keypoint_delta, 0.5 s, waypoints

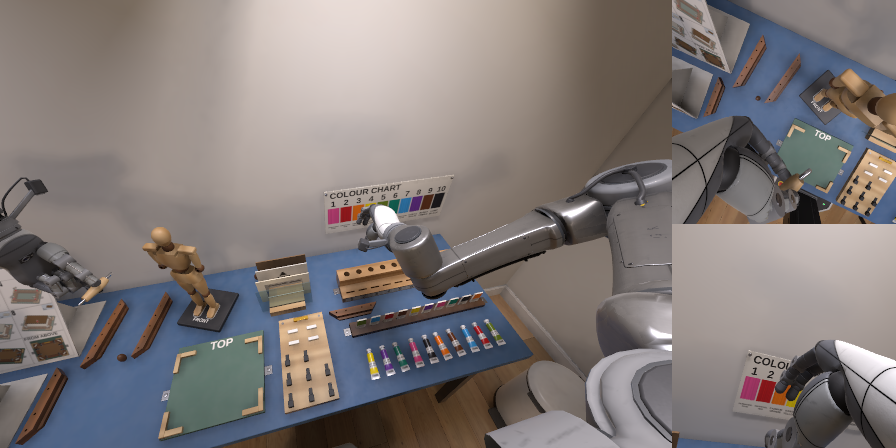R 73 469 487, -33 85 40, 9 -40 91, 42, tips 14 21 134, 26 79 135, 7 80 135, -11 44 71. L -482 421 284, 83 50 -24, 50 -86 -8, 3, tips 16 -37 134, 17 -65 135, 7 -48 67, -11 -47 60. Base. Head -13 42. Camera 802, 0 67 74, 100 0 0

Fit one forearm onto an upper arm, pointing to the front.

R500500500500498504499502496t500501499i501501500m500500500r499500499 L477622579497503501501496500t499485495i502516494m500500500r500500500 B500500500 E500500
